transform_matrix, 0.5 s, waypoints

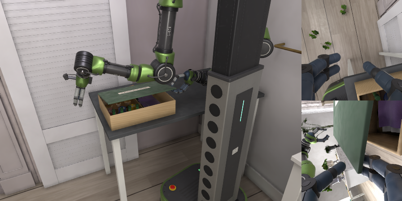R 207 82 181, 11 94 -31, -11 -30 -95, 21, tips 0 -19 145, 12 19 147, -12 18 146. L 320 589 224, 19 26 -95, 87 -49 4, 40, tips 0 29 146, 12 -28 147, -12 -28 147. Base. Camera -675 858 715, 73 -51 -46, -59 -81 -4
right matrix: 0.989 -0.106 0.107 0.207 -0.135 -0.304 0.943 0.082 -0.067 -0.947 -0.315 0.181; gripper: 0.021; thumb: 0.000 -0.019 0.145; index: 0.012 0.019 0.147; middle: -0.012 0.018 0.146
left matrix: 0.457 0.870 0.185 0.320 0.832 -0.491 0.258 0.589 0.316 0.036 -0.948 0.224; gripper: 0.040; thumb: 0.000 0.029 0.146; index: 0.012 -0.028 0.147; middle: -0.012 -0.028 0.147
base: 0.000 0.000 0.000

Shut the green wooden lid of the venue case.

right matrix: 0.990 -0.077 0.119 0.200 -0.138 -0.322 0.937 0.084 -0.034 -0.944 -0.329 0.169; gripper: 0.020; index: 0.012 0.016 0.146
left matrix: 0.458 0.869 0.185 0.320 0.830 -0.493 0.260 0.589 0.317 0.035 -0.948 0.224
